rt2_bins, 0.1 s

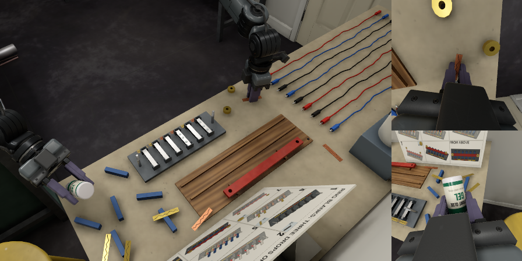R 374 -271 110, 73 43 -53, 51 -86 0, 38. L 245 306 12, 0 0 -100, -97 26 0, 11. Base. Camera 747 -177 710, -53 28 -80, 47 88 0

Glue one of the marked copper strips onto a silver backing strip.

0 128 128 128 128 128 128 173 128 128 134 128 128 128 255 128 128 128
